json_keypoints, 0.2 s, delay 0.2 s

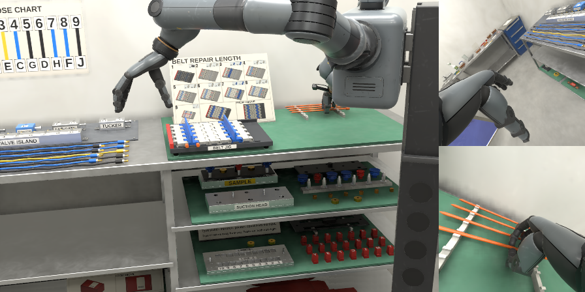R 284 -716 19, 17 -17 -97, 19 -96 20, 0, tips 17 34 107, 24 53 109, 6 44 74, -13 40 66. L 542 403 303, 0 0 -100, -92 -39 0, 96, tips 17 13 122, 29 -106 123, 6 -107 125, -18 -107 121. Base. Camera -87 1515 598, 35 -89 -31, -93 -35 -3
{"right": {"points": [263.7, -695.0, 135.4, 282.5, -705.9, 17.0, 286.2, -725.2, 21.1], "thumb": [17.2, 34.3, 107.4], "index": [24.5, 53.1, 108.5], "middle": [5.6, 43.7, 74.2], "ring": [-13.1, 40.1, 66.1]}, "left": {"points": [541.5, 403.3, 422.9, 488.3, 380.8, 302.8, 595.2, 425.8, 303.0], "thumb": [16.9, 12.6, 122.0], "index": [29.1, -106.0, 123.5], "middle": [5.6, -106.9, 124.6], "ring": [-18.0, -107.0, 121.0]}, "base": [0.0, 0.0, 0.000]}

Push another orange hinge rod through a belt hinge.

{"right": {"points": [263.6, -694.4, 147.9, 282.4, -705.3, 29.4, 286.1, -724.6, 33.5], "thumb": [18.0, 38.4, 106.6], "index": [24.4, 52.1, 108.0], "middle": [5.6, 43.7, 69.9], "ring": [-13.1, 39.9, 63.5]}, "left": {"points": [541.5, 403.6, 422.8, 488.3, 381.1, 302.7, 595.2, 426.1, 302.9]}}
